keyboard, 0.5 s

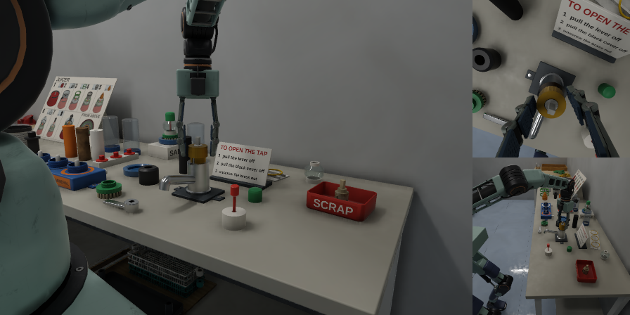R -90 179 797, -1 100 0, 99 1 12, 57. Camera 299, 0 25 97, 100 -1 0

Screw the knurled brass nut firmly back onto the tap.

> x23
